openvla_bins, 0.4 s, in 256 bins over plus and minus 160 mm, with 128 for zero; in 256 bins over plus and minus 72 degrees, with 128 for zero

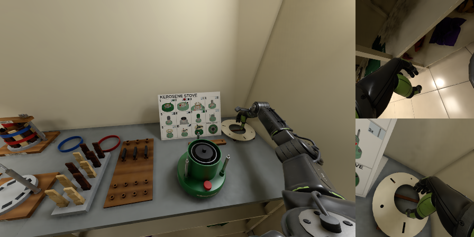R 427 40 819, 0 81 59, 11 -59 80, 61, tips 15 9 125, 21 85 126, 4 85 125, -12 86 122, -27 88 109. L -376 775 510, -14 91 40, 32 42 -85, 30, tips 15 -24 124, 23 -69 125, 6 -69 125, -10 -40 66, -21 -39 59. Base. Head -22 35. Camera 1438, 0 -82 -57

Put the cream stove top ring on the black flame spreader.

134 145 144 127 129 129 163 128 128 128 128 128 128 128 128 128 128 128 128 128 128 128 128 128 128 128 128 128 81 128 128 128 128 128 128 128 128 128 128 128 128 128 128 128 128 128 128 128 128
